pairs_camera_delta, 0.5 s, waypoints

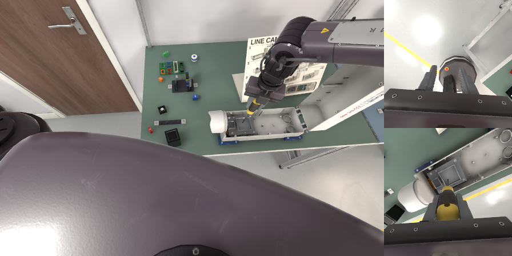R 231 -83 617, 0 41 91, 95 28 -13, 31. L -486 61 569, 0 41 91, 76 -59 26, 44. Base. Head 20 66. Camera 1599, 0 -41 -91

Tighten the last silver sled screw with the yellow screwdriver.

R: position x=-29 y=+27 z=-12 rotation rx=-0.1 ry=-25.7 rz=-57.3 grip=-31 | L: position x=-1 y=+0 z=+0 rotation rx=-0.1 ry=+0.5 rz=-0.6 | base forward=+0 left=+0 turn_left=+0.0 | head pan=-0.6 tilt=-0.1
